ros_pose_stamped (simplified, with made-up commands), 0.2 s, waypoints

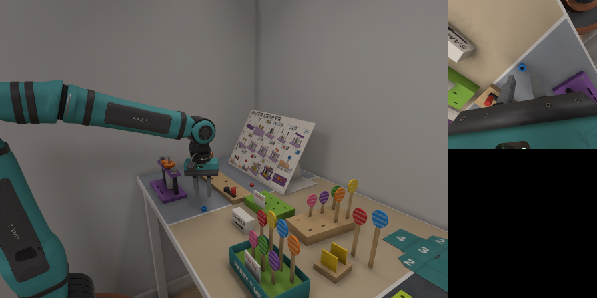R 490 -135 868, 0 0 -100, -64 77 0, 31. Base. Camera -48 -721 1281, 71 63 -31, 66 -75 -4
pose: {position: {x: 0.4895, y: -0.1351, z: 0.8682}, orientation: {x: 0.342, y: -0.940, z: -0.002, w: 0.001}}
gripper: {position: 0.0307}
base: {forward: 0.0000, left: 0.0000, turn_left: 0.000}

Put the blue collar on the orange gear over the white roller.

pose: {position: {x: 0.4888, y: -0.1358, z: 0.8486}, orientation: {x: 0.343, y: -0.939, z: -0.001, w: 0.000}}
